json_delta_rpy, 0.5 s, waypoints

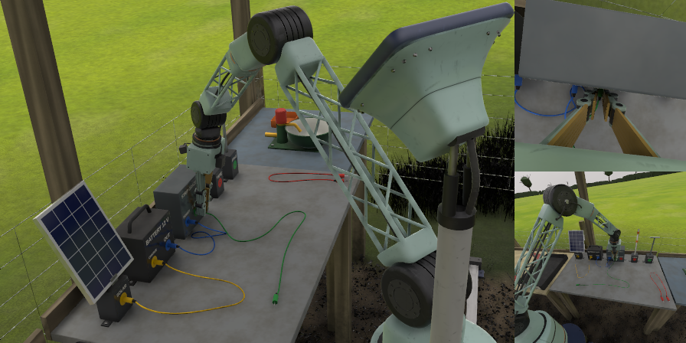R 776 -469 890, 18 0 -98, 0 -100 0, 12. Base. Camera -27 1077 1858, 32 -84 -44, -94 -33 -7

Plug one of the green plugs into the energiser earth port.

{"arm": {"position": {"x": -1.2, "y": 0.5, "z": -0.2}, "rotation": {"roll": -0.1, "pitch": -0.5, "yaw": 0.0}, "grip": 0.16}}
